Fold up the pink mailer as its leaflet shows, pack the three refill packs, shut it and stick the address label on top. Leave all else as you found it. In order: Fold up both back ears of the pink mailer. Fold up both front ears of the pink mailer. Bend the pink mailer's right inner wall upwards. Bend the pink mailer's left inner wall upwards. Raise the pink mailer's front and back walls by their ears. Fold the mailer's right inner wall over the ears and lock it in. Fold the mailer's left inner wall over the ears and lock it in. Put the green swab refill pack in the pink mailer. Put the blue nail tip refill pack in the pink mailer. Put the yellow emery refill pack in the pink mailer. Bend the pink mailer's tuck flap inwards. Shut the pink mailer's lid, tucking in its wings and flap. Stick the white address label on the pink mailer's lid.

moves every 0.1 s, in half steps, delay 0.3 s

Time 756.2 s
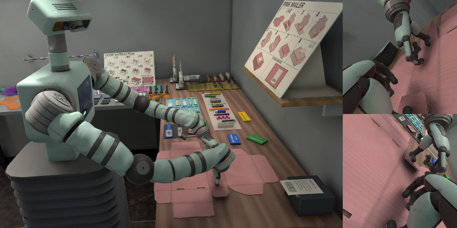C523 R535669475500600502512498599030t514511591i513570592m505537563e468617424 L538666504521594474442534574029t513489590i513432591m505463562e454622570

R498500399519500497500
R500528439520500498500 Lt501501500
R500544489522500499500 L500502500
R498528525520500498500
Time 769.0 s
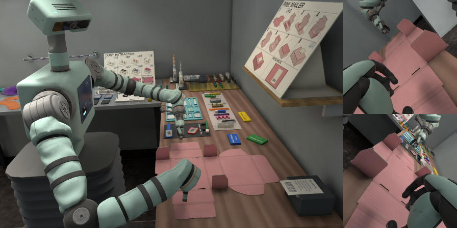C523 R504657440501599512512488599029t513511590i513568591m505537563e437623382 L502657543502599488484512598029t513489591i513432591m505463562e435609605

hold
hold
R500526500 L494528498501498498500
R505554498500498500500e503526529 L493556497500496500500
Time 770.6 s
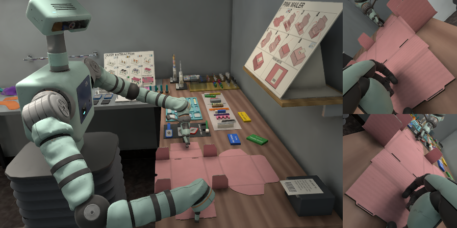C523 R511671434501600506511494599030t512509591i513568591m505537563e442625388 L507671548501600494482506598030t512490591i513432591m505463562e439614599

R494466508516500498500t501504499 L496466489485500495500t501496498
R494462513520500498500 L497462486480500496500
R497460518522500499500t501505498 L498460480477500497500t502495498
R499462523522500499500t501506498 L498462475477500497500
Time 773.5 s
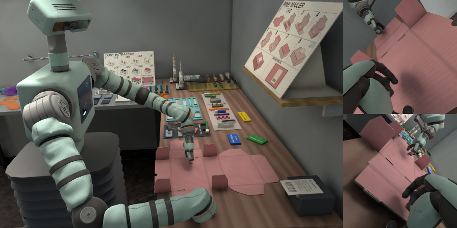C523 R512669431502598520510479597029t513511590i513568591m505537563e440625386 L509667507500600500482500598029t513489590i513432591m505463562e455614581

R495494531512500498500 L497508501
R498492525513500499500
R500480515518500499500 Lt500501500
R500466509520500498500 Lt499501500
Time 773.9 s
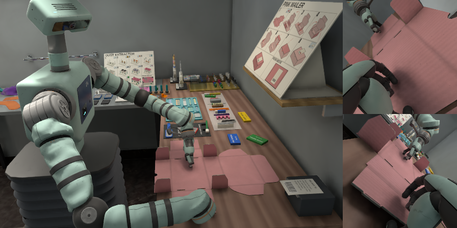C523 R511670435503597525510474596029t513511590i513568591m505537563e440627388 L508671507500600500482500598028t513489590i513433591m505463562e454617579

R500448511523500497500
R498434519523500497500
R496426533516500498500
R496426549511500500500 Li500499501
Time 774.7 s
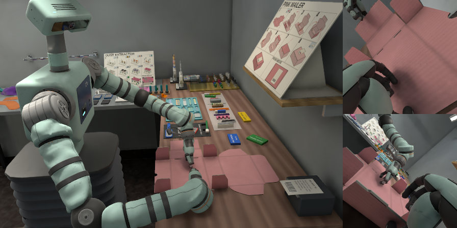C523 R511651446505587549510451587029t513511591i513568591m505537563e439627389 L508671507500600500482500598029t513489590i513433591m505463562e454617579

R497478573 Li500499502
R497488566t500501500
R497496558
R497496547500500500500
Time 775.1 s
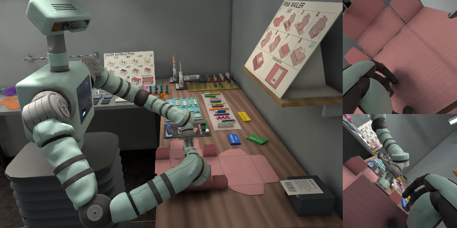C523 R510641462505587549509450586029t513511591i513568591m505537563e443628393 L508671507500600500482500598029t513489590i513433591m505463562e454617579

R498482514491502500500 Li500498502
R497468486481502503500 L498504506
R499464487472500503500 L498476521500500500500
R499474497466498503500 L497446542496500498500t499500500
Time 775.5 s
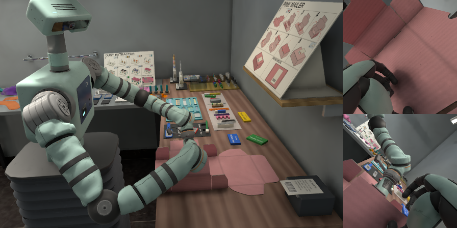C523 R510640475505587549509450586028t512511591i513568591m505537563e446629399 L508671507500600500482500598029t513489590i513433591m505463562e454617579

R498522510462500503500 L494440569493500497500t500499500i500501499
R497574518461500505500t500499500e521496527 L492456595492500499500t501500500
R497596516466500503500e508516536 L493470606489500500500t501500500
R498600510473500501500e499524537 L494480611487500499500
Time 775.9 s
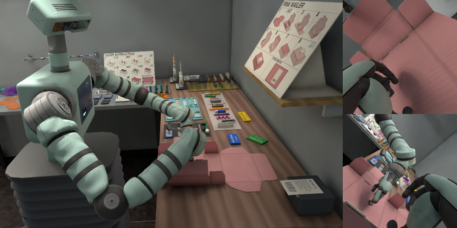C523 R510634472503595532510468594028t512512591i513568591m505537563e454621394 L509666512501600499482501598030t512489590i513431593m505463562e453614584

R498602506480500500500 L494498609486500498500
R497594503487500501500 L497510599486500498500
R497556501 L497508558492500499500
R498516499498500499500 L497500516
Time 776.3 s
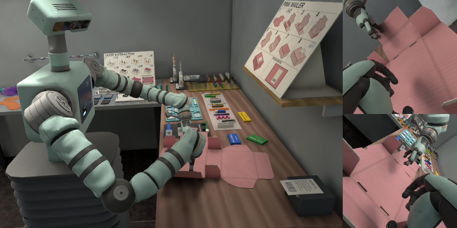C523 R510654474500600507510493599029t513511591i513568591m505537563e456622401 L507659534502600491482510598029t513489590i513432592m505463562e443610599

R499500497
Rt501501500 L499498497
hold
R498500499 L497502501498500499500
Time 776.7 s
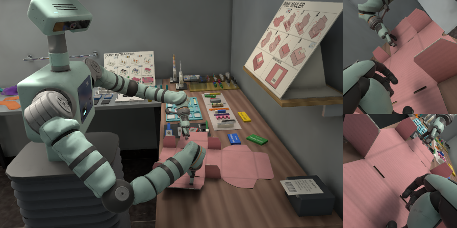C523 R510667475500600500510500599029t513511591i513568591m505537563e454626405 L507661547503599484482517597029t513489590i513432592m505463562e437610603

R498510499 L497526516494500498500
R498522499 L498550530492500499500
R497522501t499500500 L498544521
R498514499 L497524501498500499500
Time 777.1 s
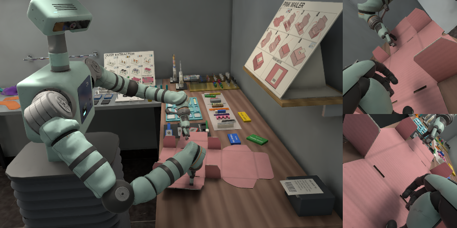C523 R510668475500600500510500599028t513511591i513568591m505537563e454626405 L507661547503599483482517597029t513489590i513432592m505463562e437611603

R497508497 L497508481496500498500
Rt499499500 L500498470490500498500
L501498468486500498500
Ri500499501 L501496472486500498500
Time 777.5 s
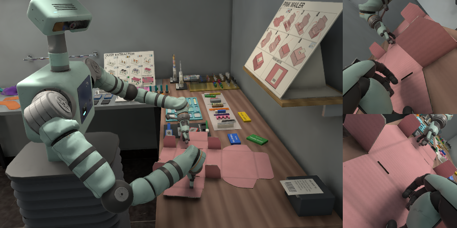C523 R510671475500600500510500599028t513512591i513568591m505537563e453627406 L507670551504598479482521596029t513489590i513432592m505463562e435615600

L501484483482500497500
Rt501498500 L500468489478500495500
R499508497 L499448487477500497500
L499432478477500497500
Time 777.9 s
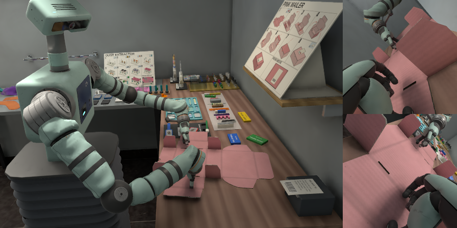C523 R510671475500600500510500599028t512512590i513568591m505537563e453627406 L507669545506595471483530594029t513489590i513432592m505463562e435618598

L500426465482500497500
L501428452490500498500
L503434438496500500500
L503442427
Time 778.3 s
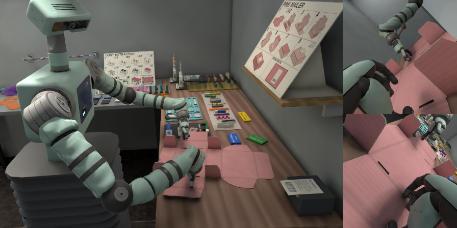C523 R510671475500600500510500599028t513511590i513567591m505537563e453627406 L507659542508589456484545588029t513489590i513432592m505463562e433619599

Ri500501501 L502454425498500499500
L502466425
L500478428
Ri499501501 L501488433
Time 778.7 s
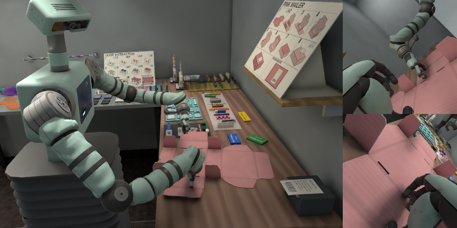C523 R510671475500600500510500599028t513511590i513567591m505537563e453627406 L508645529509587452484549586029t513489590i513432592m505463562e436617598

L502494440
L500496454
L497484486508500501500e520476504
R499500497t501498500 L499468513520500504500
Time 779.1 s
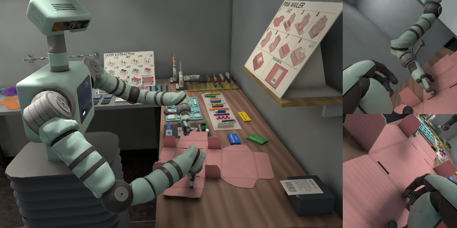C523 R510671475500600500510500599028t513511590i513567591m505537563e453627406 L508640513509587451484550585029t513489590i513432592m505463562e442617593

R498462495i499501502 L500462515528500506500
R492418492 L504468506533502505500
R478400486500498496500t500501500i500500499 L532484516537504505500
R462404477500496491500i500499499e496474453 L566500535539506506500
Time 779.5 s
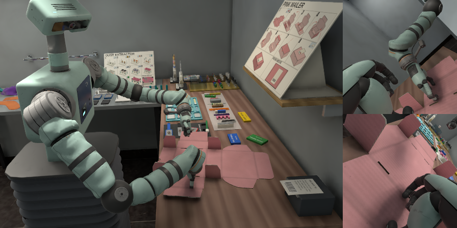C523 R510671475500600500510500599029t513511590i513567591m505537563e453627406 L508637509508590458484543589029t513489590i513432592m505463562e447612594

R445416465501494487500 L579508543539510506500
R432426455500494485500 L577508544535510504500
R426430450500494485500 L547504527523504501500
R427434453500492485500
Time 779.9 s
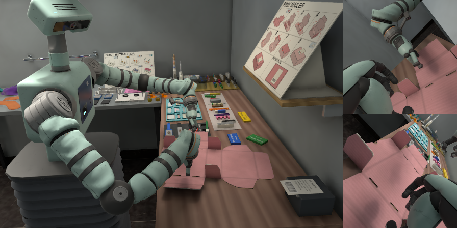C523 R506652472504600500509500600029t513511591i513568592m505537563e455621397 L516634515503599483485517597029t513489590i513432592m505463562e458599591

R451458472
hold
hold
hold
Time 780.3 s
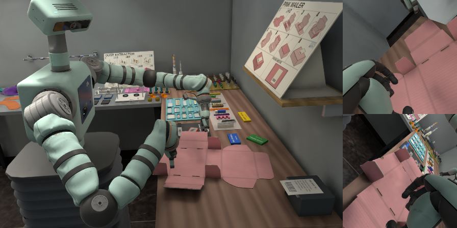C523 R491637462517599501504499600029t513511591i513568592m505537563e446616381 L527636521500600500489500599029t513489590i513432592m505463562e465593584

hold
hold
R494496498 L494494499
hold
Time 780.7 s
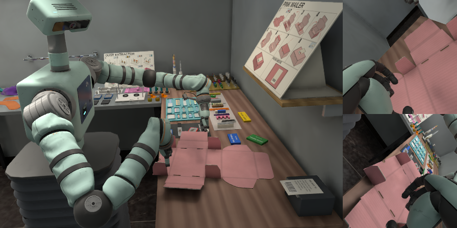C523 R489636461517599501503499600029t513511591i513568592m505537563e445614380 L527636521500600500489500599029t513489590i513432592m505463562e465593584

hold
hold
R521518537490512509500e542512544 L479522519511506500500
R544536574481524518500e578512586 L458546536520512500500
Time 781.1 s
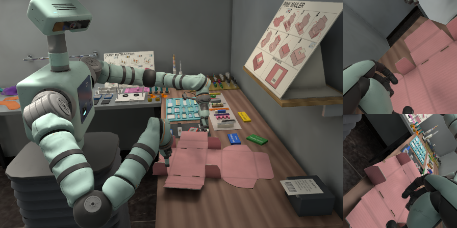C523 R489636461517599501503499600029t513511591i513568592m505537563e445614380 L526636521500600500489500599029t513489590i513432592m505463562e465593584

R553542588478528521500e585504602 L452554545522514501500
R551546588477528518500 L454554546521512502500
R542554579481524514500 L457558538519510502500
R532564566487520510500 L464562528517508501500
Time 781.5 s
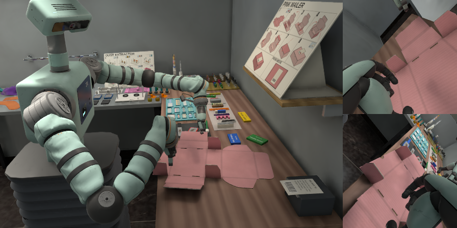C523 R494640468510599493512506599029t513511591i513568592m505537563e454616389 L522641525501600508493492599029t513489590i513432592m505463562e463594587

R521578553493512506500 L478568516511506500500
R510586542 L489572506506504501500
R503568523500502500500 L494558499
R499544506 L496538498
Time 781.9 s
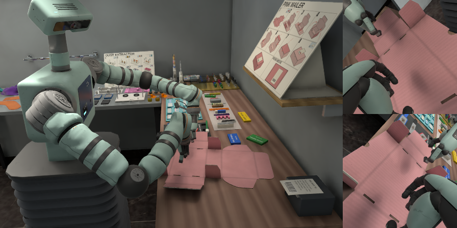C523 R503653485494597478528523593029t513511591i513568592m505537563e465617410 L514655534501598522501478598029t513489590i513432592m505463562e459597591

R498526499 L498524499
R497516497 L498516499
R500508491501498498500 L495506491500498500500
R499504482500496500500 L492502483500496500500
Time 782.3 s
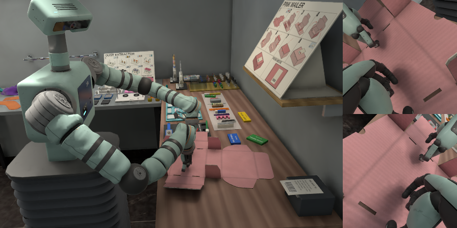C523 R505668490492597477529525592029t513511591i513568592m505537563e463622418 L512668535501597524503476597029t513489590i513432592m505463562e457604588

R502502464498490499500i500501500 L488502467500490500500
R503502447498486499500 L484502452500486500500
R504502434500484500500 L480500439502484501500i499497501
R506502426499482502500i500501501 L477500431502482501500i499496501
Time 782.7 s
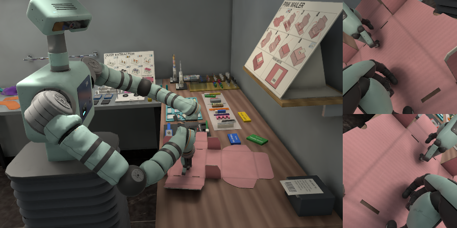C523 R505670490493597477529524593028t513511591i513567591m505537563e462623417 L512670534501597524502476597028t513489590i513434591m505463562e457605587

R506500431499482502500e488496462 L477500433501482498500i499495502
R504500441498486499500 L481500444501486498500
R502494464498492499500i500501502 L486502466500492500500i499495502
R500484485i499501502 L494504489
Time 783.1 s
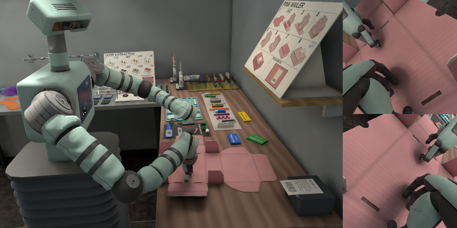C523 R506670476496597477517524596029t513511591i513567590m505537563e461621407 L508670521497597524490476596028t513489590i513435590m505463562e459607584

R502458481502500501500 Li499495502
R502434464504500500500i500500499 L497504501502500501500
R505438443512500498500i500499499 Li499494502
R508454427520500498500
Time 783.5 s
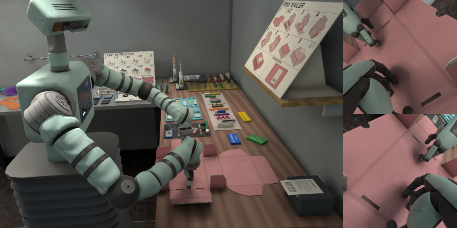C523 R507668468498597476510524597029t513511591i513568592m505537563e459620402 L505670513497597523483476596028t513489590i513434591m505463562e460608581

R509470413527500499500
R510480406531500498500
R507492407534500497500e444510458 Li499493502
R506504411534500497500e447518473 Li499493503
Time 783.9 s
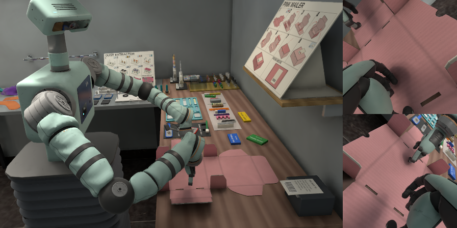C523 R508657457499599486511514598029t513511591i513568591m505537563e456615391 L505670514496597523483477596028t513489590i513434591m505463562e460608581

R503524423538500497500
R501538442539500495500 Li499493503
R498528469523500497500
R499508493507500499500
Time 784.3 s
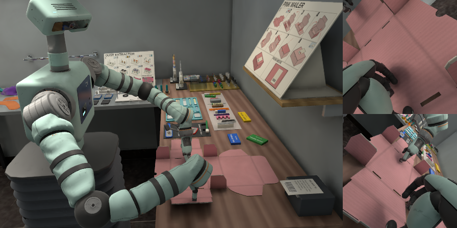C523 R511655437501599511510489599029t513511591i513568591m505537563e444616381 L505670513496597523483477596028t513489590i513433591m505463562e460608581

Li499492503
R499498502
R497500503
R492506518506504501500
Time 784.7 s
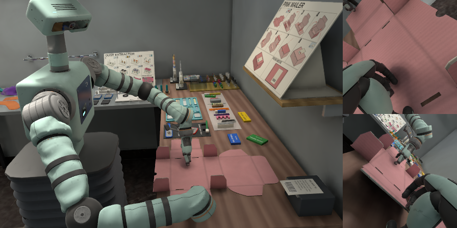C523 R511660430503595530510470595029t513511591i513568591m505537563e439621381 L505670513496597523483477596028t513489590i513433591m505463562e460608581

R487510536513506499500
R490502544519504497500
R494490543519502497500 Li499492502
R498478534516500498500
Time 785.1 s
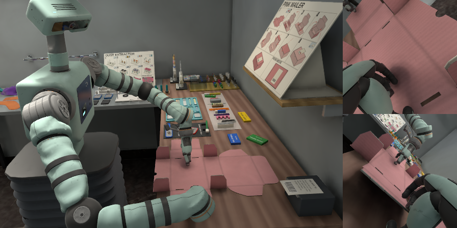C523 R510661431503595531511468594029t513511591i513568591m505537563e438622382 L505670513496597523483477596029t513489590i513433591m505463562e460608581

R500468524514500497500 Li499492502
R500450530512500498500 Li499492503
R498436545509500500500
R498434560
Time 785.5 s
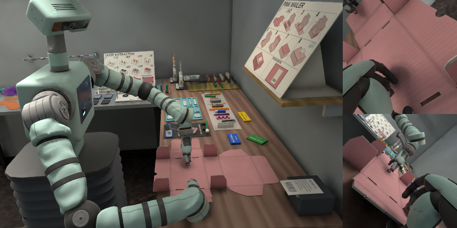C523 R509660440505590543512456589029t513511591i513568591m505537563e436626385 L505670513496597523483477596029t513489590i513433591m505463562e460608581

R498442571503500499500
R498454575
R499466574
R500478572
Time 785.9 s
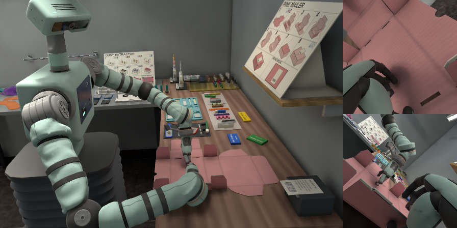C523 R509648450506587549512451586029t513511591i513568591m505537563e438625385 L505670513496597523483477596029t513489590i513432591m505463562e460608581

R499488567
R499494558t499500500
R498496545498500499500
R497482516491500500500
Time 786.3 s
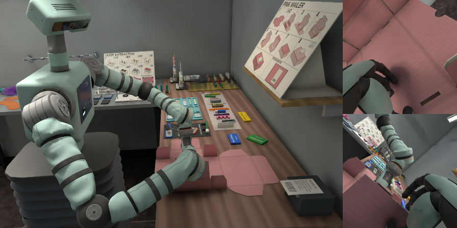C523 R509640466506587549512450586029t513511591i513568591m505537563e443626390 L505670513496597523483477596029t513489590i513432591m505463562e460608581

R497466488481500503500t500500499 L498500504
R497462486472500503500 L500476515500502500500
R500474496465500505500 L503452528496504500500
R499520502458500506500 L505450548487504499500i500502499
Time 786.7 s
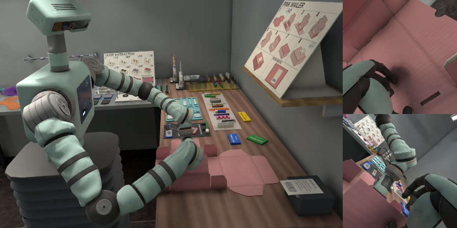C523 R508639475506587548512451587029t512511591i513568591m505537563e447625394 L505670513496597523483477596029t513489590i513432591m505463562e460608581

R497568503454500506500e534484523 L504462567482502497500i501506498
R495588502452500505500e526498531 L503474578476502496500i501506498
R493594497452500505500e524500534 L503482584473500497500
R491596490454500506500e519504537 L502490586473500497500i500502499
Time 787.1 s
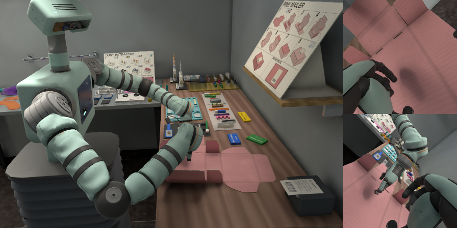C523 R509637472503597523513477596028t513511590i513568591m505537563e456615390 L506662519497598518485481597032t513489590i512426594m505463562e458604587

R490590489458500506500 L501500583474500495500
R491566492475500502500 L502510577474500495500
R495540496 L498520569473500497500
R498526499t500499500 L496534549473500497500
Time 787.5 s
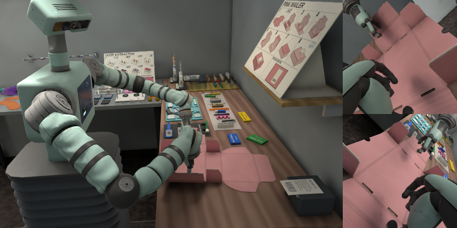C523 R507658470498599487513513598028t513511590i513568591m505537563e460615397 L507659537500600499485501599029t513489590i513432592m505463562e447604600

R498518499 L498546525474500495500
L499532508485500495500
R497504497
Rt501500500i500502501
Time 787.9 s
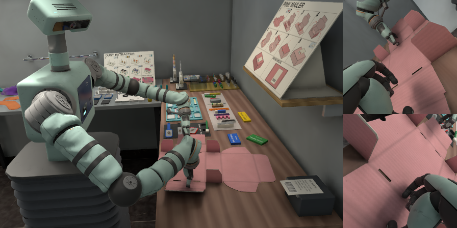C523 R507669469497597476513524596028t513511590i513567591m505537563e460618401 L508663551503598478485522596029t513489590i513432591m505463562e438610603

Ri500503502
R497504497i499503502
Rt500501500
Ri499504503
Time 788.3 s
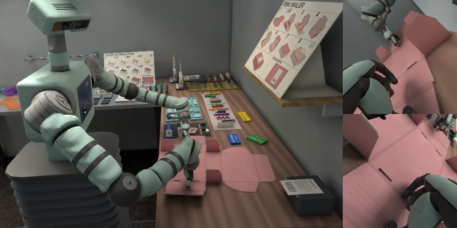C523 R507670469497597476513524596028t513511591i513566590m505537563e460618401 L508668552505596471486529595029t513489590i513432591m505463562e437614601

L502496496
hold
Ri499505503 L501498498
hold
hold
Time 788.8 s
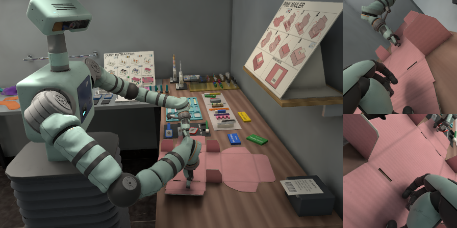C523 R507670469497597477513523596028t513511591i513566590m505537563e460618401 L508668552505596471486529595029t513489590i513432591m505463562e437614601

R491488511497514501500t500499500 L494490498500498500500
R483472530497524501500i499505503 L490482498502496501500
R482478551500518500500i500502500 L489478500
R483496560i501498498 L489478500502498501500
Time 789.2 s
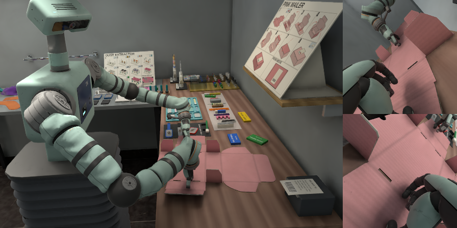C523 R507670469497597477513523596028t513512591i513566591m505537563e460618401 L508668552505596471486529595029t513489590i513432591m505463562e437614600

R487512545i501497498 L494486499
R493522521 L496494498
R498516504
R499506487500496500500
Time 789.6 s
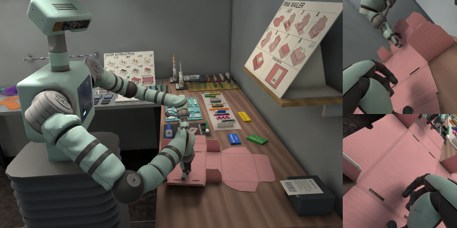C523 R503667479494597477525524594030t513511591i513570593m505537563e462619406 L506664551505596473483528595029t513489590i513432591m505463562e435612604

R502504466500490500500
R507504449500486500500
R509504439497482501500i499501502
R509504439497482501500
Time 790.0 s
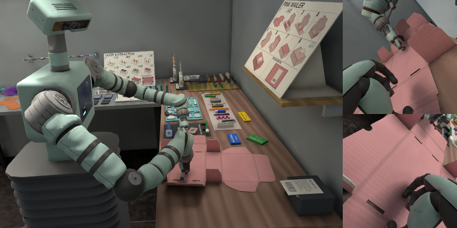C523 R503670481494597477524524594029t513511591i513567590m505537563e462620408 L506664552505596473483527595029t513489590i513432591m505463562e435611604

R505504459498488499500i499502502
R502504481
R500504491
R499504493497500501500
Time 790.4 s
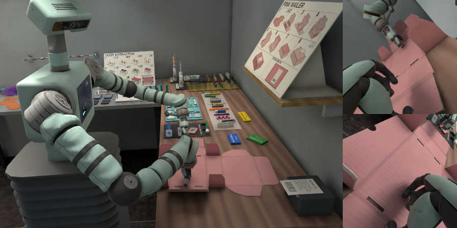C523 R505670471497597477512523596028t513511591i513566590m505537563e460618401 L506664551505596473483528595029t513489590i513432591m505463562e435612604

Ri499503502
L504498500
Ri499503503 L526510505496508498500
L544522508494516499500
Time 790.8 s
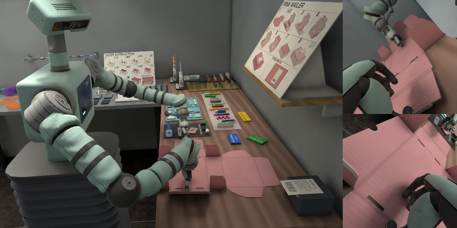C523 R505670469498597477510523597029t513511591i513567591m505537563e460618400 L506664552505596473483528595029t513489590i513432591m505463562e435612604

L531524498494514499500
L509520489496504498500
L497510481498500499500
Ri499504502 L497500477
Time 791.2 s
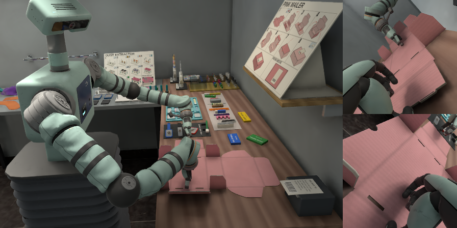C523 R505670469498597477510523597029t513511591i513567591m505537563e460617400 L511666553503595470489530595029t513489590i513432591m505463562e441613598

Ri499504502 L499496473498500499500
Ri499504502 L498492475496500498500
L497482481492500499500
L497468488487500499500
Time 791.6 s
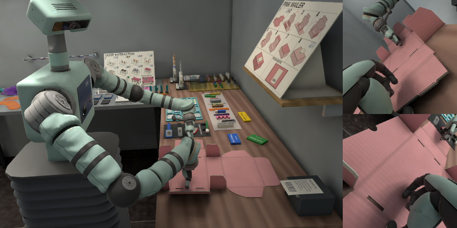C523 R505670469498597477510523597029t513511591i513567591m505537563e460617400 L512669549503595468491533594029t513489590i513432591m505463562e443615594

Ri499505502 L497448486483500499500
L498434480481500498500
L497428466483500499500e498488514
L496426453487500499500
